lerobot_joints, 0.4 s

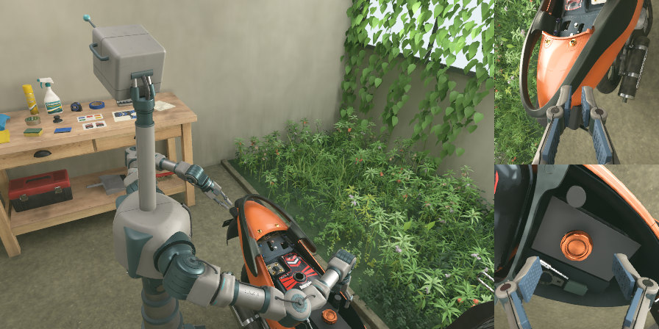R joints 67 31 -61 57 -117 88 -9, 625 -294 191, 0 0 -100, 51 -86 0, 86. L joints 31 84 -34 143 -121 54 -25, 414 254 362, 58 -33 -74, -81 -13 -57, 13. Torso joints 301. Base. Camera -150 -884 1332, 43 74 -51, 87 -48 4
{"right_j1.pos": 66.7, "right_j2.pos": 30.6, "right_j3.pos": -61.2, "right_j4.pos": 57.4, "right_j5.pos": -117.2, "right_j6.pos": 87.8, "right_j7.pos": -9.3, "right_grip.pos": 90, "left_j1.pos": 31.3, "left_j2.pos": 83.8, "left_j3.pos": -34.0, "left_j4.pos": 143.4, "left_j5.pos": -121.3, "left_j6.pos": 53.6, "left_j7.pos": -25.0, "left_grip.pos": 13, "t1.pos": 300.8, "forward.pos": 0.0, "left.pos": 0.0, "turn_left.pos": 0.0}

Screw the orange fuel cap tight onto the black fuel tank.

{"right_j1.pos": 61.3, "right_j2.pos": 30.4, "right_j3.pos": -59.9, "right_j4.pos": 55.5, "right_j5.pos": -119.6, "right_j6.pos": 82.8, "right_j7.pos": -11.1, "right_grip.pos": 90, "left_j1.pos": 31.5, "left_j2.pos": 83.9, "left_j3.pos": -33.9, "left_j4.pos": 143.5, "left_j5.pos": -121.0, "left_j6.pos": 53.8, "left_j7.pos": -25.1, "left_grip.pos": 13, "t1.pos": 299.4, "forward.pos": 0.1, "left.pos": -0.1, "turn_left.pos": 0.0}
